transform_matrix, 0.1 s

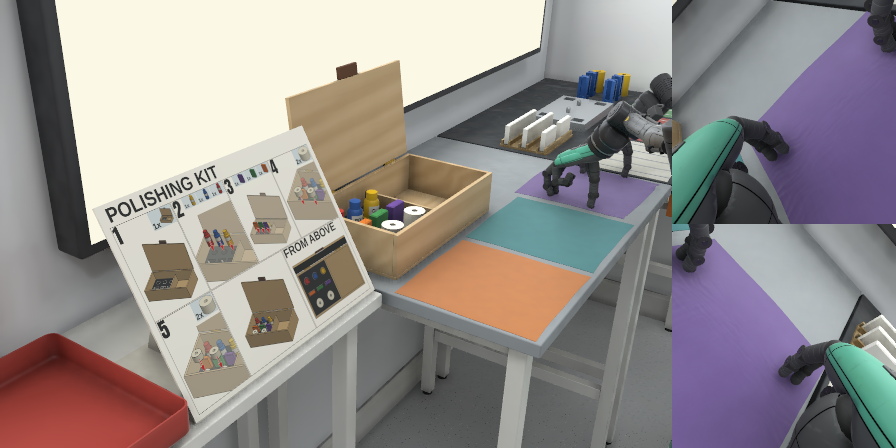R 516 -97 815, 0 0 -100, 98 22 0, 77, tips 15 1 124, 24 93 125, 6 94 125, -10 40 66, -21 39 60. L 524 101 815, 0 0 -100, -97 23 0, 76, tips 15 -1 124, 23 -92 125, 6 -93 125, -10 -40 66, -21 -39 60. Base. Camera 86 1621 1439, 52 -75 -42, -82 -57 0
right matrix: -0.217 0.976 -0.002 0.516 0.976 0.217 -0.004 -0.097 -0.004 -0.002 -1.000 0.815; gripper: 0.077; thumb: 0.015 0.001 0.124; index: 0.024 0.093 0.125; middle: 0.006 0.094 0.125; ring: -0.010 0.040 0.066; little: -0.021 0.039 0.060
left matrix: -0.231 -0.973 0.001 0.524 -0.973 0.231 0.001 0.101 -0.001 -0.001 -1.000 0.815; gripper: 0.076; thumb: 0.015 -0.001 0.124; index: 0.023 -0.092 0.125; middle: 0.006 -0.093 0.125; ring: -0.010 -0.040 0.066; little: -0.021 -0.039 0.060
base: 0.000 0.000 0.000

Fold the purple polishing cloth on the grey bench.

right matrix: -0.216 0.976 -0.008 0.515 0.976 0.216 -0.005 -0.097 -0.004 -0.009 -1.000 0.814; gripper: 0.070; thumb: 0.015 0.006 0.124; index: 0.024 0.090 0.125; middle: 0.006 0.090 0.125; ring: -0.011 0.040 0.066; little: -0.021 0.040 0.060
left matrix: -0.230 -0.973 -0.004 0.524 -0.973 0.230 0.002 0.101 -0.001 0.004 -1.000 0.813; gripper: 0.053; thumb: 0.016 -0.021 0.124; index: 0.023 -0.081 0.125; middle: 0.006 -0.083 0.124; ring: -0.010 -0.040 0.063; little: -0.021 -0.039 0.057
